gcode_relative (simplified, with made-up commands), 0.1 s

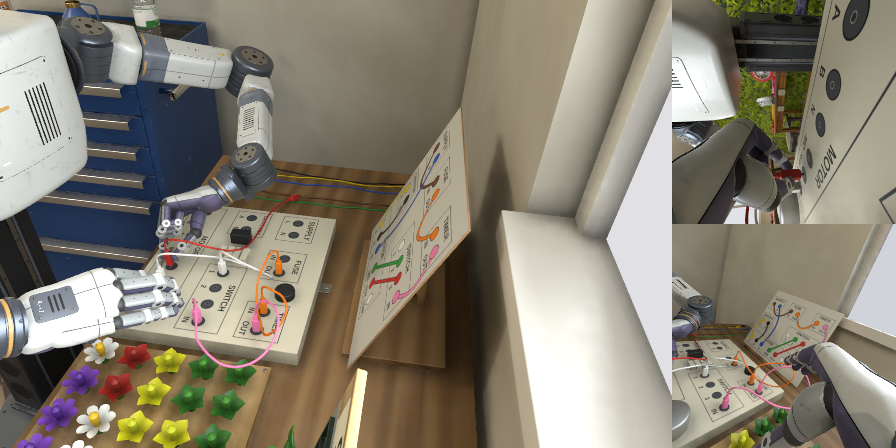R 463 -207 187, 4 56 -83, 67 60 44, 96, tips 15 -12 123, 21 106 124, 4 106 125, -13 107 122, -28 104 102. L 333 34 55, 3 -78 -62, 97 17 -16, 0, tips 12 -36 123, 16 -57 126, 7 -45 62, -10 -44 55, -22 -42 51. Base. Camera 850 -546 661, -26 76 -60, 94 34 2

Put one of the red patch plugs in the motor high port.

T2 G91 G1 X-0.2 Y-0.7 Z3.4 A0.8 B0.2 C-0.3 S3.0
T2 M100 (thumb) -0.3 2.8 -0.3
T2 M100 (index) -0.5 -2.2 -0.6
